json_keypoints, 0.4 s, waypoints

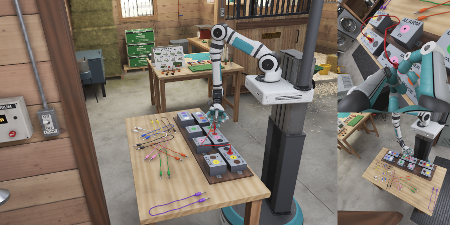R 381 31 109, 20 77 -60, -7 -60 -80, 26, tips 0 28 100, 26 -8 108, 17 11 148, -8 11 146, -26 -9 108. Base. Camera 686 1478 891, 0 -91 -42, -100 3 -5
{"arm": {"points": [356.4, -61.3, 181.5, 382.5, 45.0, 127.3, 379.2, 17.5, 91.0], "thumb": [0.0, 28.3, 100.3], "index": [25.7, -8.4, 108.3], "middle": [17.0, 11.4, 147.9], "ring": [-8.2, 11.2, 146.0], "little": [-25.5, -8.6, 108.0]}, "base": [0.0, 0.0, 0.000]}

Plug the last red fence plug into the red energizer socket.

{"arm": {"points": [361.5, -56.0, 182.5, 387.3, 45.5, 121.8, 385.4, 26.3, 96.9], "thumb": [0.0, 28.1, 99.8], "index": [26.2, -8.7, 108.3], "middle": [7.5, 10.7, 145.8], "ring": [1.8, 8.9, 141.8], "little": [-25.8, -8.4, 108.7]}, "base": [-3.7, -3.2, 0.000]}
